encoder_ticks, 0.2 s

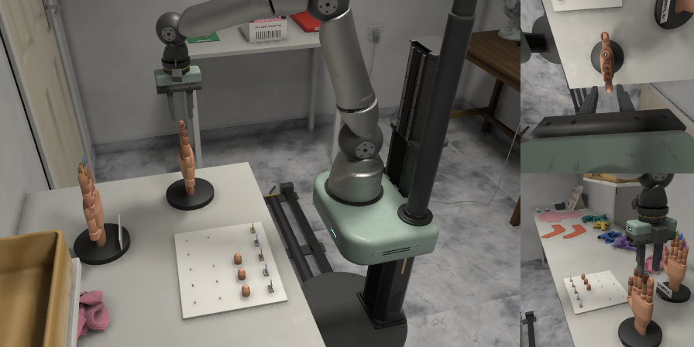R joints 11 12 -8 96 2 72 71, 488 -140 249, 0 1 -100, 100 0 0, 34. Torso joints 416. Camera 561 989 841, -20 -79 -58, -97 24 0
2168,2186,1957,3145,2071,2865,2854,34,416

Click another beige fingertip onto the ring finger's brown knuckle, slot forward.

2126,2149,1974,3172,2063,2873,2921,34,416
